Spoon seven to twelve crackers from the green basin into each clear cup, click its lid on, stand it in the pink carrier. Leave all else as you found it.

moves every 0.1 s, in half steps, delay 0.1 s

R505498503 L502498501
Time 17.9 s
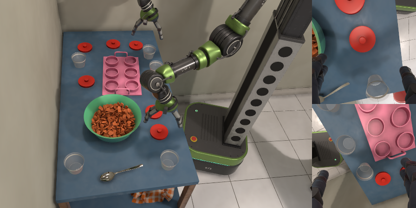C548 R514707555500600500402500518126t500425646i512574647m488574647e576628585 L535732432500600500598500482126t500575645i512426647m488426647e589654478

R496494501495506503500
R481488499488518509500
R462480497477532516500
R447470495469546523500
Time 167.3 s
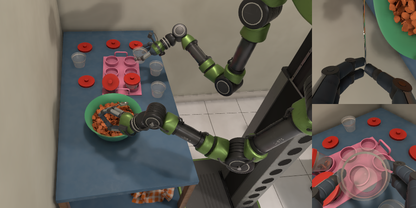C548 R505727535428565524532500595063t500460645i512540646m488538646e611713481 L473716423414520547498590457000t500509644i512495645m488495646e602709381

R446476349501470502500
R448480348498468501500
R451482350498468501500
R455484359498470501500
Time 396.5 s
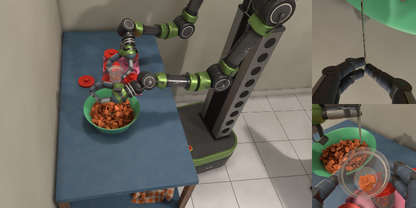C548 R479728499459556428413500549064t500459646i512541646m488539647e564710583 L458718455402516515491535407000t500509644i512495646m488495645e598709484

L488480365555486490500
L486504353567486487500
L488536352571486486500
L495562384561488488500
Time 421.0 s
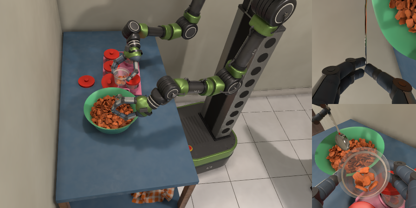C548 R485728496459556428413500549064t500459646i512541646m488539647e569711584 L484718433402517492519590460000t500509644i512496646m488495646e611712483

hold
hold
hold
R487486514502504499500
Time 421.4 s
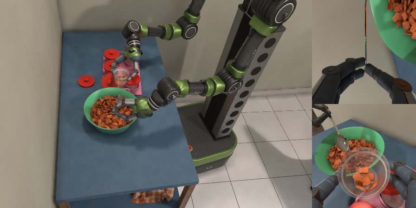C548 R485728496459556428413500549064t500459646i512541646m488539647e569711584 L484720433402518492519590461000t500509644i512496646m488495646e611712483

R468472529503508497500
R439458551507516496500
R417454569509520494500
R397468589511526493500 L501498502
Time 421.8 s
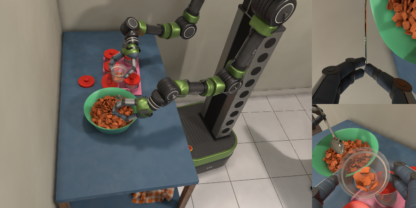C548 R481724500457558430415501553064t500459646i512541646m488539647e566710584 L484720433402518492519590461000t500509644i512496646m488495646e611712483

R386486602509526494500
R382512609507526494500
R382528611505524497500
R385542613504522499500
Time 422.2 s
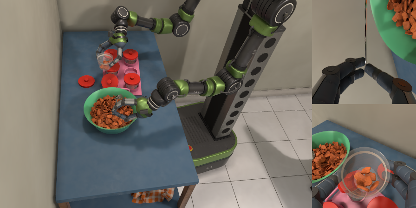C548 R462721515450563440423501564064t500459646i512541646m488539647e556707585 L484720433402518492519590461000t500509644i512496646m488495646e611712483

R387550612502520499500
R390556611502516499500
R394562608501514502500
R404572599501510502500
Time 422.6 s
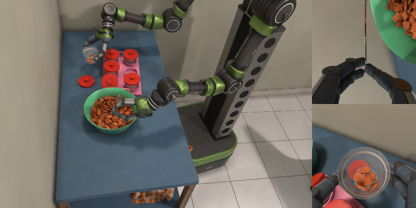C548 R442730534445564447431501573064t500459646i512541646m488539647e546703588 L484720433402518492519590461000t500509644i512496646m488495646e611712483

R421582585501508502500
R451588556
R477584531502504499500
R497570511
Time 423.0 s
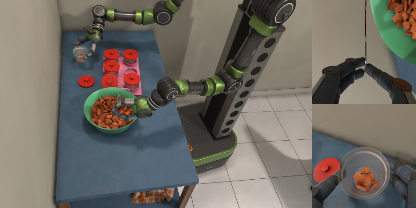C548 R426743549442564449435501576064t500459646i512541646m488539647e533696593 L484720433402518492519590461000t500509644i512496646m488495646e611712483

R503550503t500506499i500494499m500494499
R504526499t500502500i500498500m500498500
Rt500499500i500501500m500501500
Rt500498500i500503500m500503500
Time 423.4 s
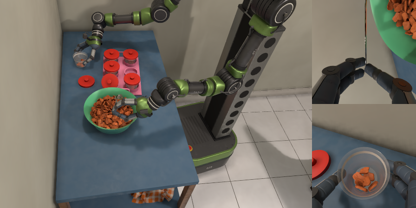C548 R426753550442564450435500576064t500459645i512541646m488539647e530693593 L484720433402518492519590461000t500509644i512496646m488495646e611712483

Rt500497500i500504500m500504500
Rt500496500i500504500m500505500
Rt500488500i500511500m500512500
Rt500488500i500510500m500512500
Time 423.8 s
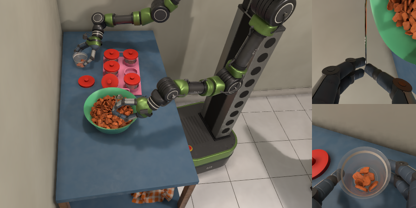C548 R426754550442564451436500576073t500455646i512546646m488544647e530693593 L484720433402518492519590461000t500509644i512496646m488495646e611712483

R502498501
hold
hold
Rm500501500
hold
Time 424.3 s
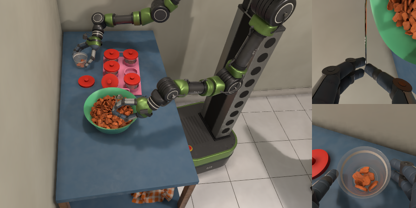C548 R426754550442564451436500576093t500444646i512555646m488555647e530693593 L484720433402518492519590461000t500509644i512495646m488495646e611712483

Lt500475486i500521488
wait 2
R507474504
R515446511
R523414517501502498500
R526398514504508491500t500504500i500495500m500496500
R520414491510524475500t500512500i500487500m500488500
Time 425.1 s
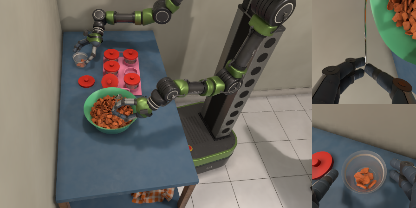C548 R427747552442565451436500577093t500444646i512555646m488555647e534696594 L484720433402518492519590461000t500509644i512495646m488495646e611712483

R509442464514542459500t500512500
R499472440517554448500t500512500i500487500m500488500
R496486429517562446500t500512500i500488500m500488500
R498494422515566446500t500512500i500488500m500488500
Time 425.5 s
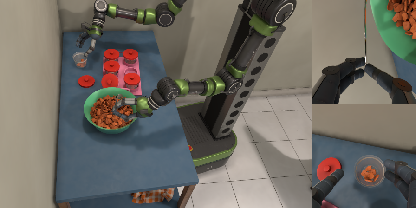C548 R429736547450581470456506590067t500457646i512541646m488542647e535696587 L484720433402518492519590461000t500509644i512495646m488495646e611712483

R504498420514570449500t500512500i500489500m500488500
R508502421511572454500t500502500i500498500m500498500
R513506422507574457500t500506499i500495499m500495499
R518514425502574460500t500501500i500499500m500499500
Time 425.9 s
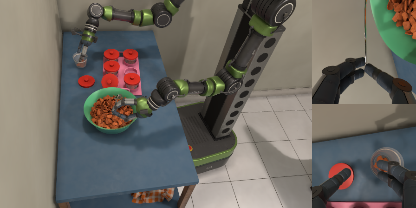C548 R430736536466594492492505600046t500468646i512531646m488532647e531692579 L484720433402518492519590461000t500509644i512495646m488495646e611712483

R523522428499576463500t500505499i500497500m500496499
R526528431493576467500t500501500m500497500
R527528437491574471500t500503500m500498500
R526524448490564478500t500500501
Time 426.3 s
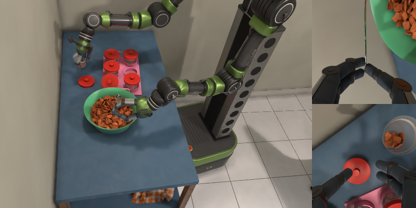C548 R433740524488599503536501593041t500471645i512529646m488529646e527687570 L484720433402518492519590461000t500509644i512495646m488495646e611712483

R520518460492548484500t500503500i500498500m500499500
R513512478494528491500t500499500i500500501
R508504490
R504500499
